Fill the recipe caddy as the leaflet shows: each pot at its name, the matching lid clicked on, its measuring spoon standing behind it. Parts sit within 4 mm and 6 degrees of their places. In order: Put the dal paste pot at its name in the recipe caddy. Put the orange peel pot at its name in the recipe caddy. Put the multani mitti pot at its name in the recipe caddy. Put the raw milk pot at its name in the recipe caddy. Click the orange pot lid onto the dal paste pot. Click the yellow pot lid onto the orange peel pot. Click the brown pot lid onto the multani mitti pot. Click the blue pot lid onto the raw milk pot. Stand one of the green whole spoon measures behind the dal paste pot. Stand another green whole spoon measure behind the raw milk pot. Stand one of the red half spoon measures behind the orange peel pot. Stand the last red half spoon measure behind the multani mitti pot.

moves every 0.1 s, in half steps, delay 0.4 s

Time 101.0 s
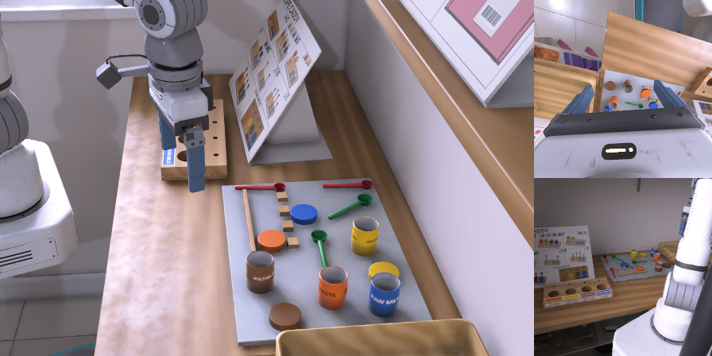C533 R468625452500600499458501591110e392542500

hold
R510506500
R525514503500502500460
R548530505500506500460
R569544508500512500460
R585556509500518500500
R592562511500520500500
R592562511500520500500
R592562511500520498460
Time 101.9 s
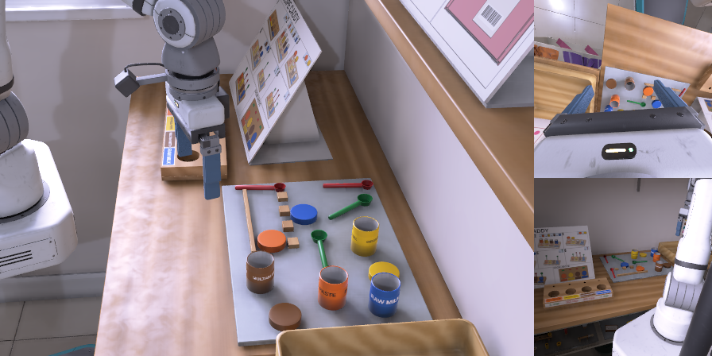C533 R475630452500600499461501592110e396544498

R592562511500520498500
R592562511500520498500
R591562509502520500500
R591564509502520500500
R581568509500518498500
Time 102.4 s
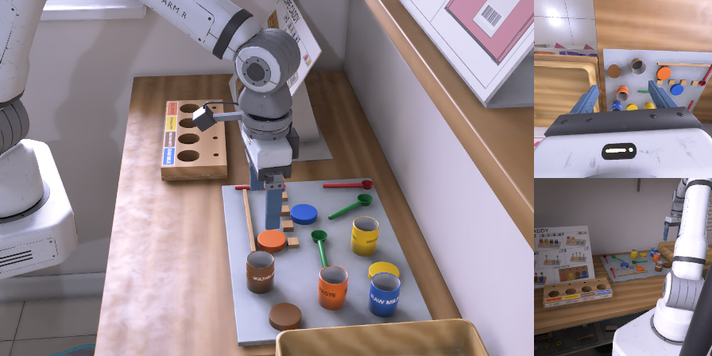C533 R502648456500600499480500598082e423555490

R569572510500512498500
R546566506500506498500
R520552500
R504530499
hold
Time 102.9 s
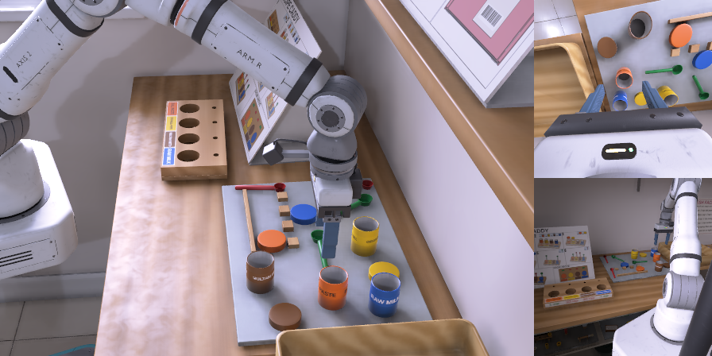C533 R523664458499600500496500600069e440568487

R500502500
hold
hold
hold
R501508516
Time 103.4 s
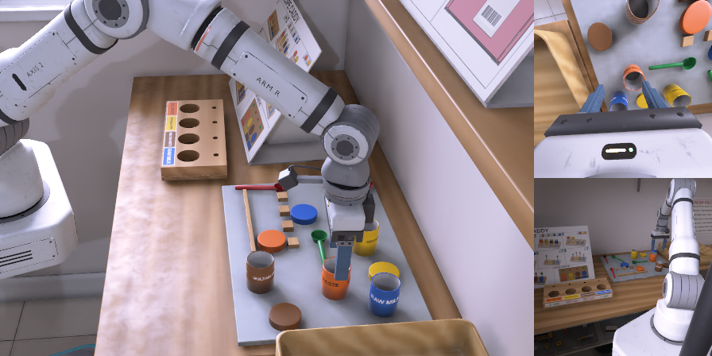C533 R527674459500600500497500600069e447576486

R504520532500496500500
R505538536500494500500
R505552526500494500500
R503548514
R501536506
R498520500
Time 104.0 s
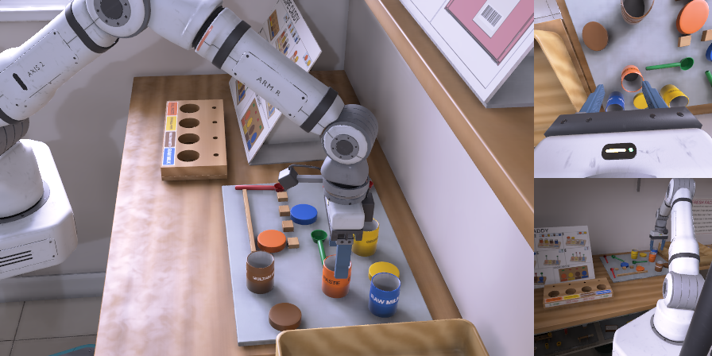C533 R528676462500600500496500600069e448576487

hold
hold
R500498500500500500460
R500500500500500500460
R500502500500500500460
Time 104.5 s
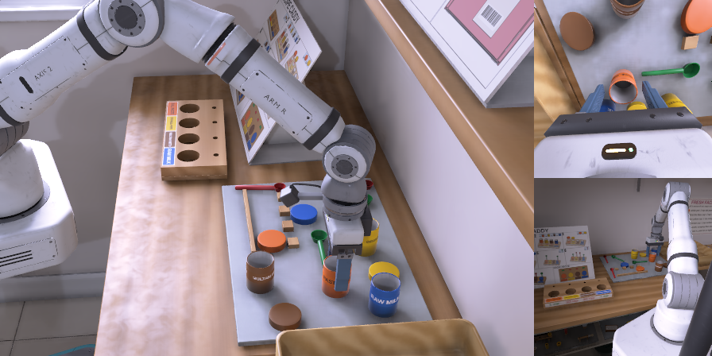C533 R528686466500600500493500600069e452580488

R500502500500500500460
R500500500500500500460
R500498500500500500460
R500498500500500500490
R500500500500500500490
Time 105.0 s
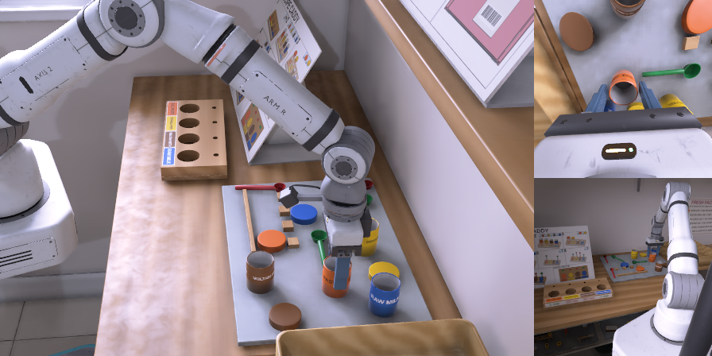C533 R528687466500600500493500600052e452580488

R500500500500500500490
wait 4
R497480505
R492460514
R476456543
R461466574
R452478594
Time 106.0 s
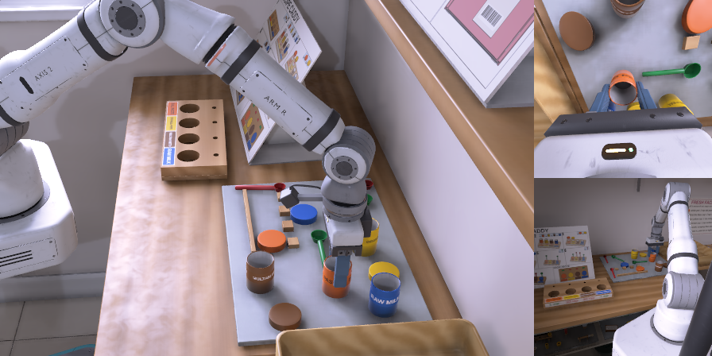C533 R528686466500600500493500600046e451579488

R449486599
R449490599
R449490599
R447490599
R447490599
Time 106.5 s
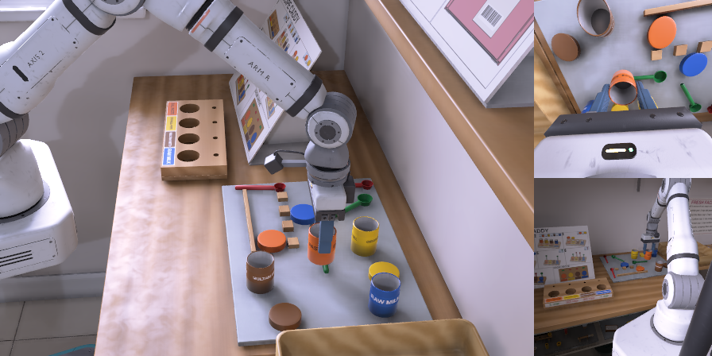C533 R520678483500600500493500600046e442567499

R448490601
R450492601
R449492599
R449490599
R449490599500498502500
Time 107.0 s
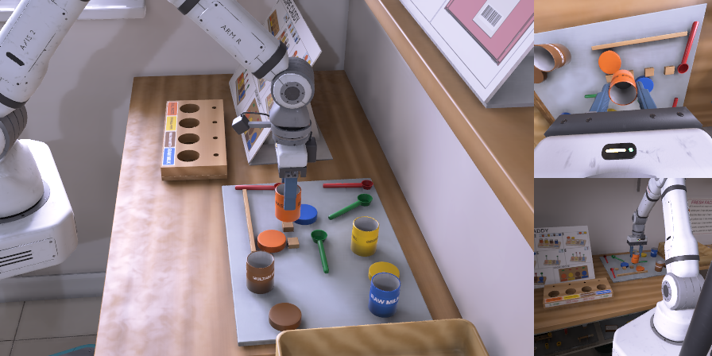C533 R507675507500600500493500600046e434559509

R448490601
R448490601
R449490599
R449492599
R450492601
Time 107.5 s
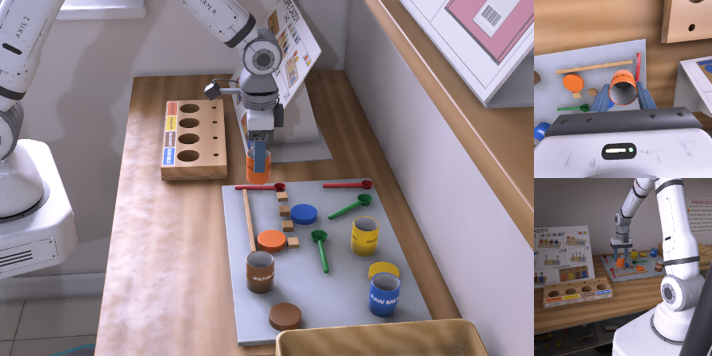C533 R492673537500600499493501600046e422553523

R450492601
R450490601
R450490601
R450490601
R449492599
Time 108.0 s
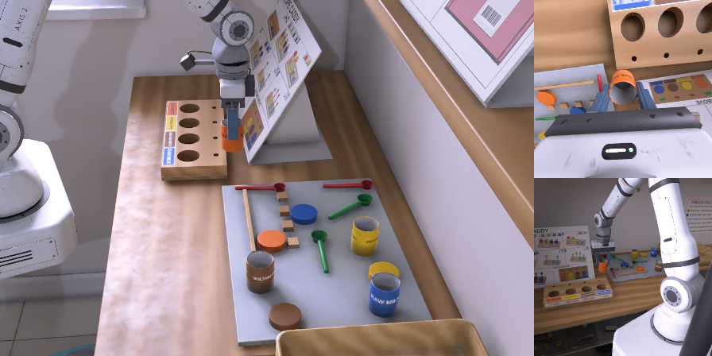C533 R478671564500600500493500600046e415551533

R452492601
R452490601502498500500
R449492599
R452504594
R459518583
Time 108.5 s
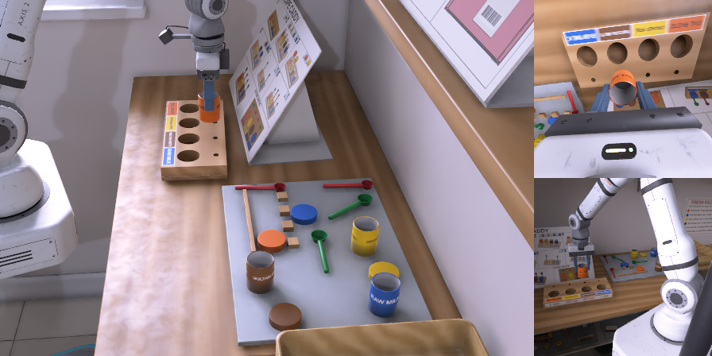C533 R465669588500600500493500600046e410552541

R475530551
R491532518
R500522500
hold
R500500500
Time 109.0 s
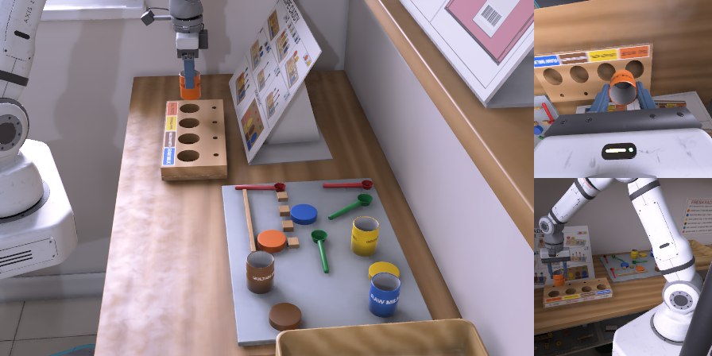C533 R452670616500600500492500600046e407557555

hold
R500502502
R500514510
R501526518
R501532516
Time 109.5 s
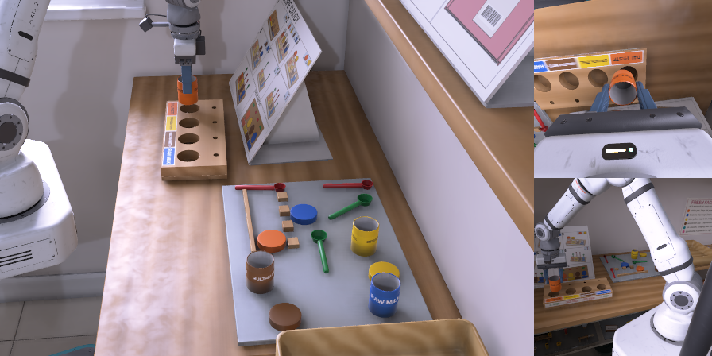C533 R451674617500600501492499600046e408558556

R501530508
R500532500
R500532500
R500528500
R500520500
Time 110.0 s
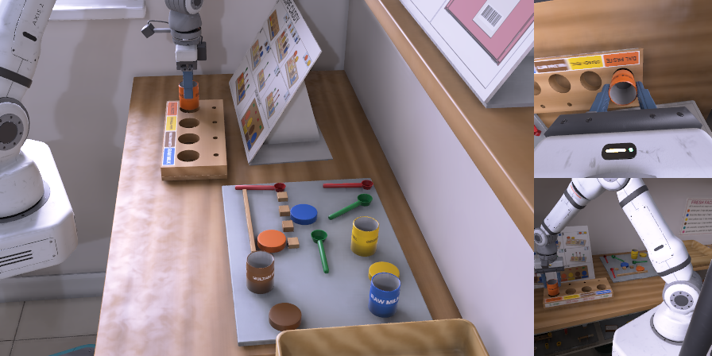C533 R451679620500600501492499600046e410561560

R500510498
hold
hold
hold
R500502500500500500513
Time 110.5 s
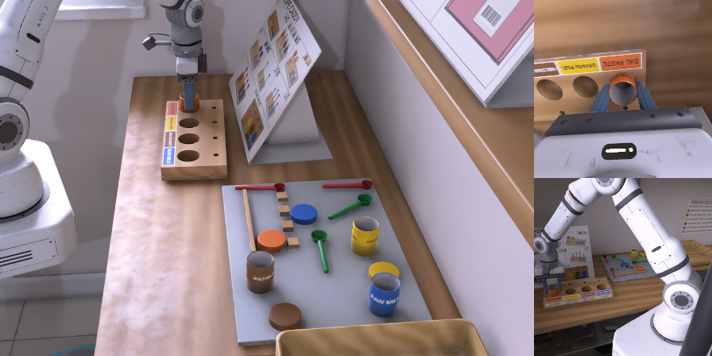C533 R452686620500600501492499600046e412564563

hold
hold
hold
R500488498
R500470498
R508448488500500500510
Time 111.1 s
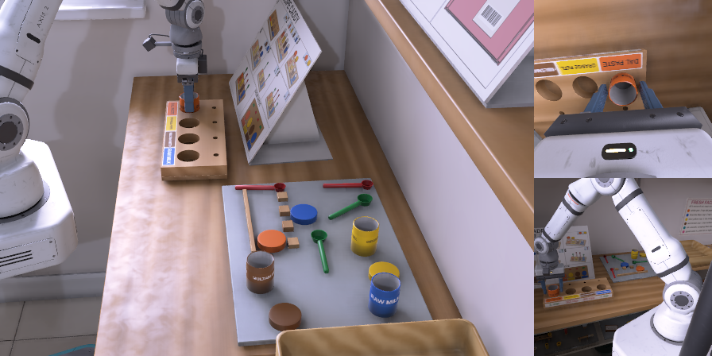C533 R452687620500600501492499600059e412564564

R521430472
R538430450
R550444432
R558462420
R561476413
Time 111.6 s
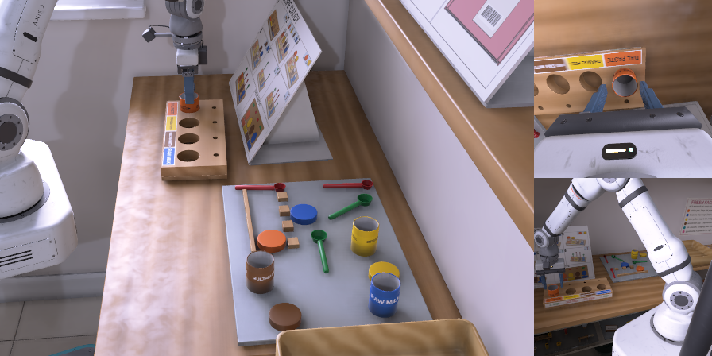C533 R453679618500600501492499600059e411562560

R563486413
R563494413
R563500413
R563500411
R565500411
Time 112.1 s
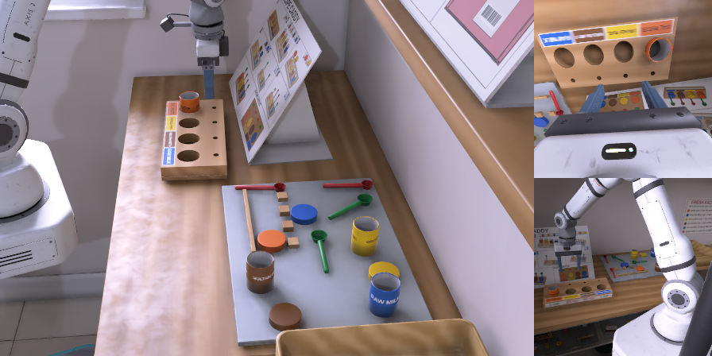C533 R467667598500600501492499600069e412555546

R565500413
R565500413
R563500413
R563500413
R565500413
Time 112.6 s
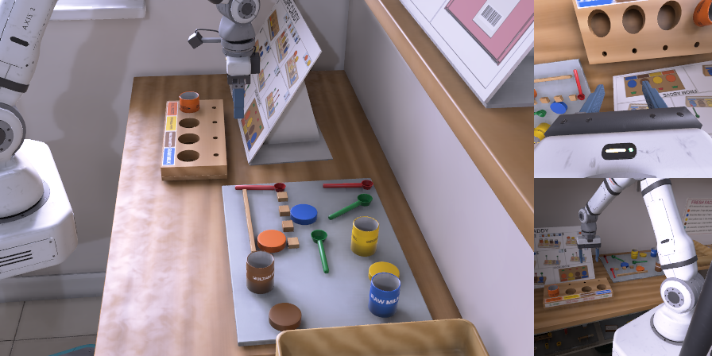C533 R485667574500600501492499600069e418554537

R565500413
R565500413
R563500413
R563500411
R565500411
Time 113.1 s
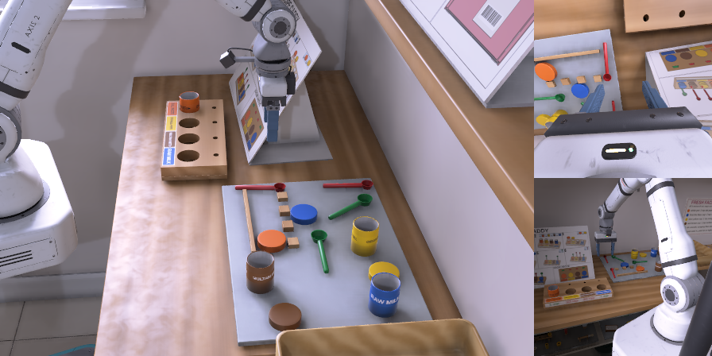C533 R502667550500600501492499600069e427557528

R565502413
R565502413
R565500413
R563500413
R563500413
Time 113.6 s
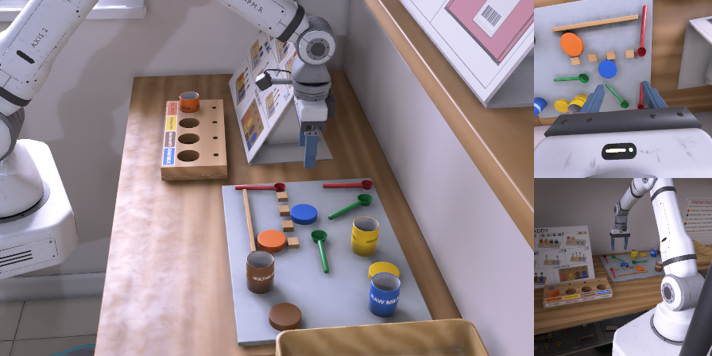C533 R520667526500600501492499600069e437563518

R560510418
R555526425
R539538446
R518540474
R503530495
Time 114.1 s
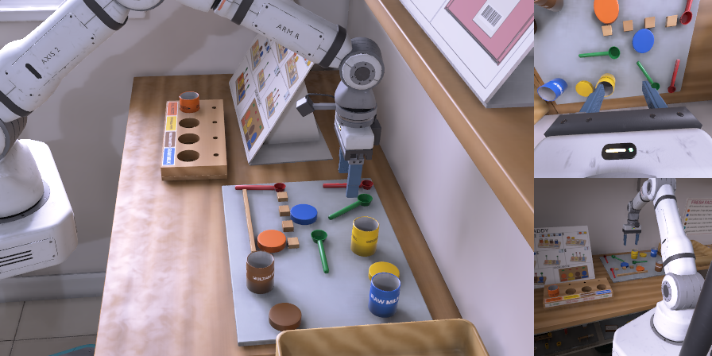C533 R537667503500600500492499600069e449573508

R500514502
hold
hold
hold
hold
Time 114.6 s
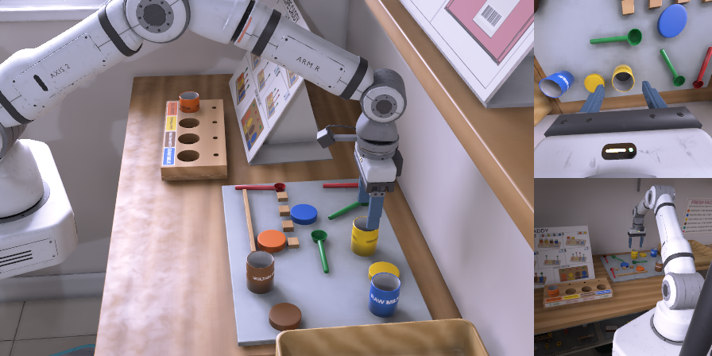C533 R543676493500600500492500600069e457584502

R498512500500502500500
R498526498
R498538498
R500540500
R500536500
R500526500
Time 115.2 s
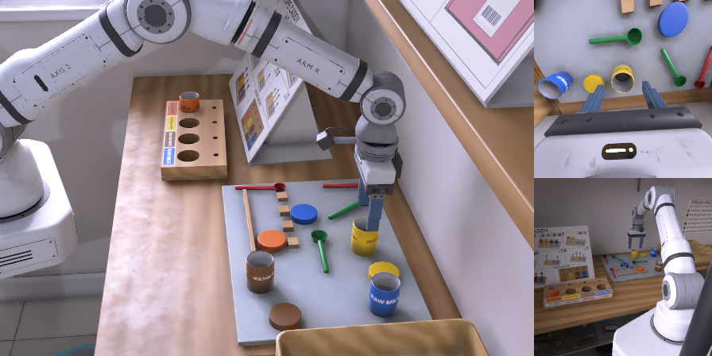C533 R543678493500600500493500600069e457584502

hold
R498502500
R498500500498500500460
R500500500498500500460
R500502500500500500460
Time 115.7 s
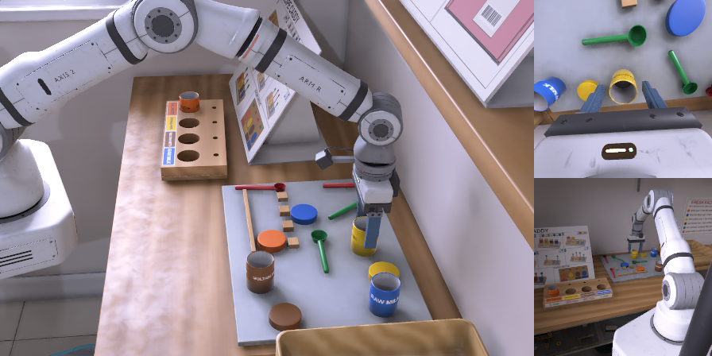C533 R544686493500600500493500600069e460588502

R500500500500500500460
R500500500500500500460
R500500500500500500490
R500500498500500500490
R500500498500500500490
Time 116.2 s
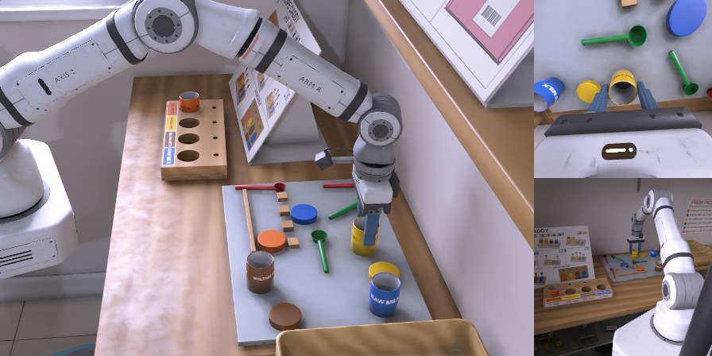C533 R543687493500600500493500600047e460588502

hold
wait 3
R497480505
R490462512
R468456536
R448466561
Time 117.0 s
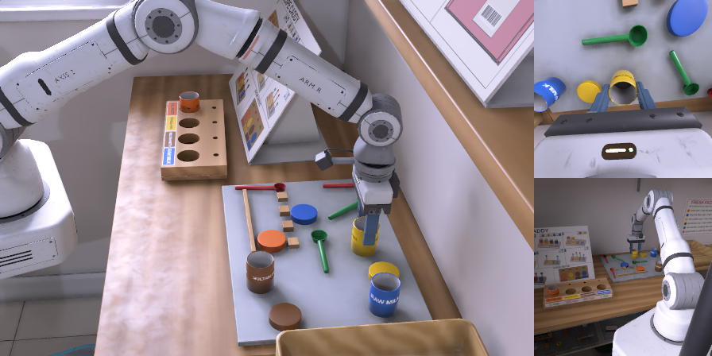C533 R544687493500600499493501600046e460588502

R435476577
R430486582
R428490583
R428492585
R428492585
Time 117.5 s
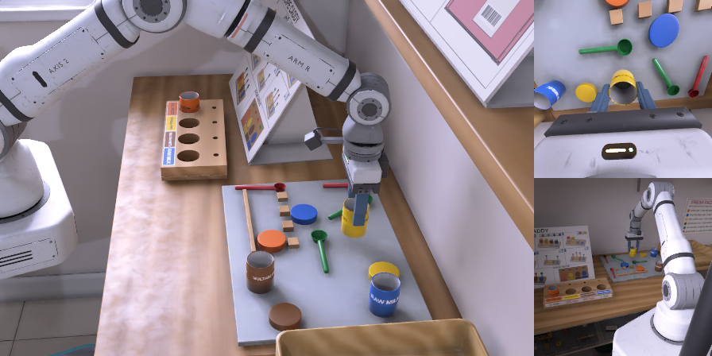C533 R537679501500600499493501600046e454579506

R428492585
R430490584
R430490584
R428492583
R428492583
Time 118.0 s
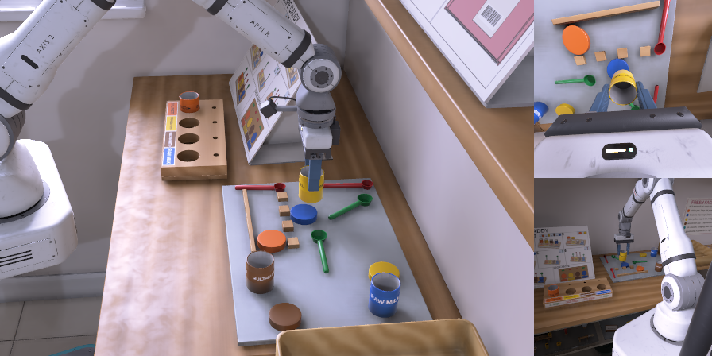C533 R516676526500600499493501600046e439564519

R430492584
R430492584
R430492584
R428490583
R428492583
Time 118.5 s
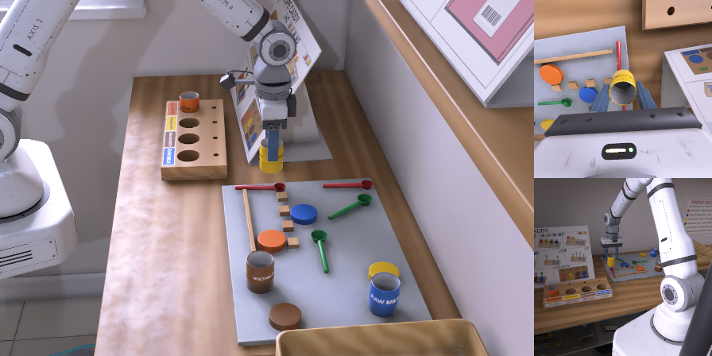C533 R497674548500600499493501600046e427557528

R430492584
R430492584500498502500
R430492584
R430492584
R430494582
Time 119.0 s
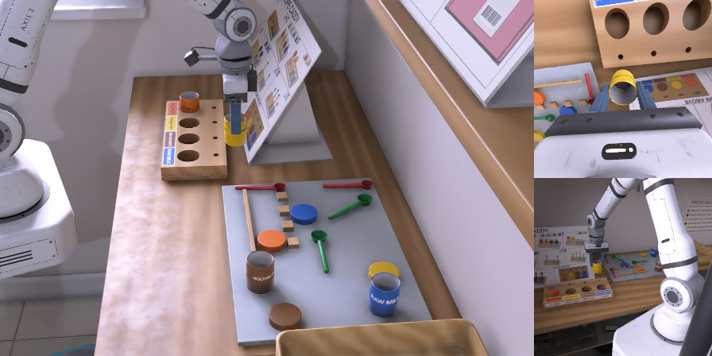C533 R480672569500600499493501600046e418553534

R435504577
R443518568
R467530541
R489532516
R498522502
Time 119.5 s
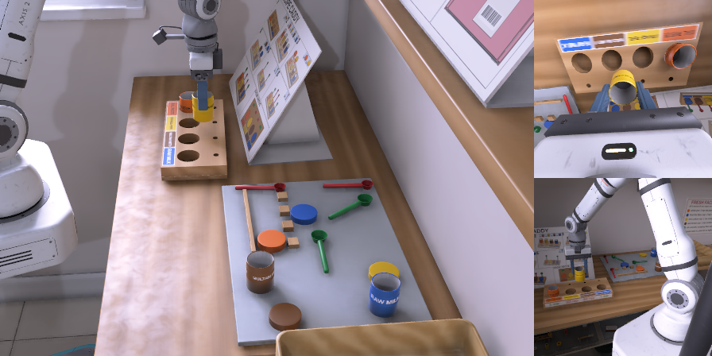C533 R461670592500600499492501600046e409552543

hold
hold
hold
R502510498
R502520498502500498500
